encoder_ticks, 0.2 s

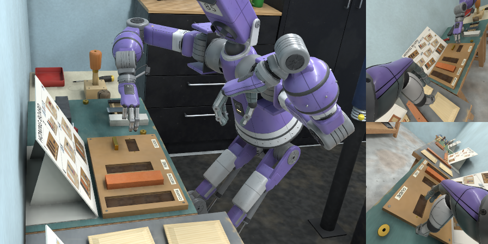R joints 121 68 -96 127 94 -48 -15, 421 -137 84, 3 0 -100, 33 94 1, 70, tips 15 4 124, 24 89 125, 6 90 125, -10 40 66. L joints 112 75 -32 92 109 -107 -23, 421 382 340, 0 0 -100, -65 76 0, 30, tips 15 -24 124, 21 -69 126, 4 -69 125, -12 -70 122. Torso joints 365. Base. Camera 1130 1121 834, -53 -71 -45, -83 56 9
3428,2820,951,3488,3122,1500,1872,70,15,4,124,24,89,125,6,90,125,-10,40,66,3321,2902,1687,3090,3294,835,1787,30,15,-24,124,21,-69,126,4,-69,125,-12,-70,122,365,0,0,2048

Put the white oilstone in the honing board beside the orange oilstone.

3412,2942,966,3514,3192,1473,1753,70,15,4,124,24,89,125,6,89,125,-10,41,65,3321,2902,1687,3090,3293,835,1787,30,15,-24,124,21,-69,126,4,-69,125,-12,-70,122,365,0,0,2048
